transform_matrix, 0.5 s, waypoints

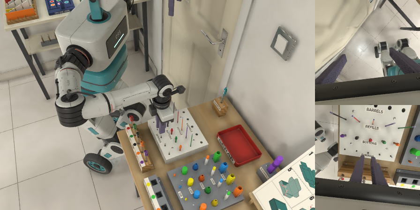R 434 -265 74, -1 0 -100, 66 -75 0, 19. L 316 307 284, 0 0 -100, 0 -100 0, 128. Base. Camera 618 -839 988, -20 59 -78, 95 33 0
right matrix: 0.752 0.659 -0.011 0.434 0.659 -0.752 -0.004 -0.265 -0.011 -0.004 -1.000 0.074; gripper: 0.019
left matrix: 1.000 0.001 0.001 0.316 0.001 -1.000 0.001 0.307 0.001 -0.001 -1.000 0.284; gripper: 0.128
base: 0.000 0.000 0.000

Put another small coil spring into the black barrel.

right matrix: 0.752 0.659 -0.001 0.437 0.659 -0.752 0.000 -0.264 -0.001 0.000 -1.000 0.019
left matrix: 1.000 0.001 0.000 0.316 0.001 -1.000 0.000 0.306 0.000 0.000 -1.000 0.285
